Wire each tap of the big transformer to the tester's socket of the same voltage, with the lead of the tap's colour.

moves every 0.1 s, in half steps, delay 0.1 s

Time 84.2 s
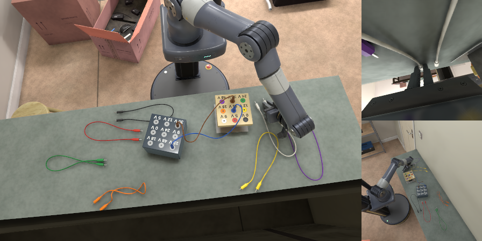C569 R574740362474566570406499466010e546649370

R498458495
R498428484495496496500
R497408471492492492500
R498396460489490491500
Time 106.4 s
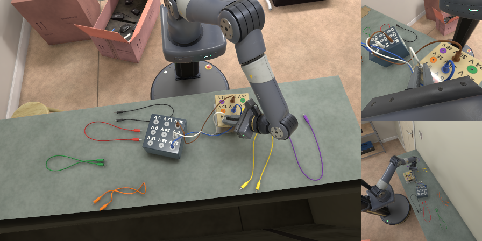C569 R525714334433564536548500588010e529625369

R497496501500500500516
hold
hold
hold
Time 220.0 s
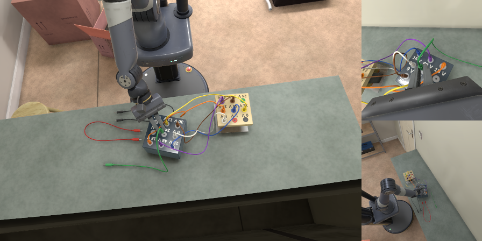C569 R467706321536575444415501447010e448587391

hold
hold
R499510502
R498520504
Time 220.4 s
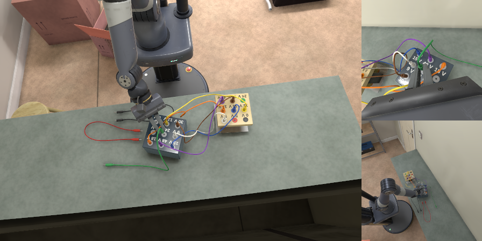C569 R467706321536575444415501447010e448587391

R498524504498500499500
R498522504
R498520504
R499514502
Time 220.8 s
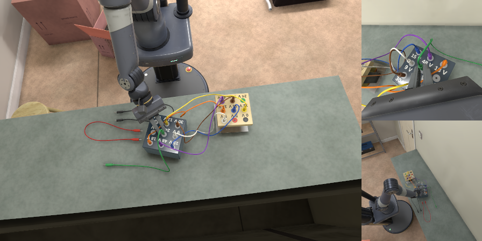C569 R466711321536574444415501447010e447590387

R501512503
R499512502
hold
hold
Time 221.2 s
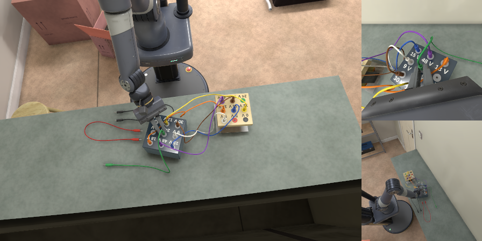C569 R467713321536574443415501447010e447591384

R497506501502500501500
hold
hold
R499512502
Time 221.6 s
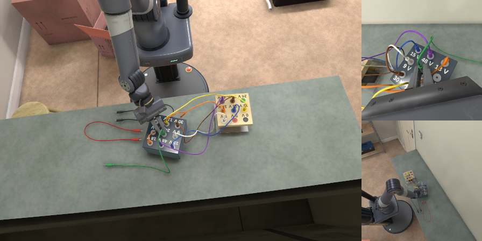C569 R467714321537574443416501446010e447592384

R499520502
R499524502
R499528502
R499526502
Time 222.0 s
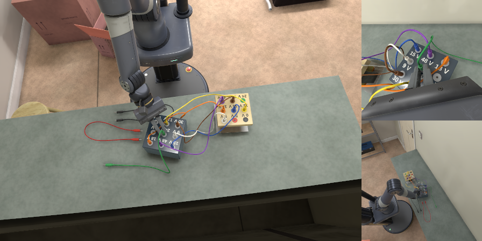C569 R467715321537573442415501447010e446593382

hold
hold
R499510502
R497500501
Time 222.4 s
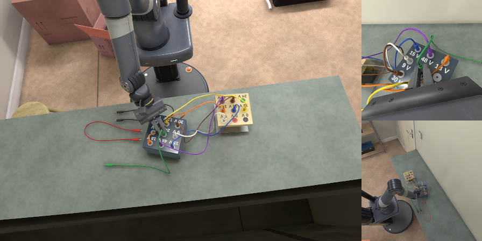C569 R467715321537573442416501447009e446593381

R497498501
hold
hold
R497496501500500500517
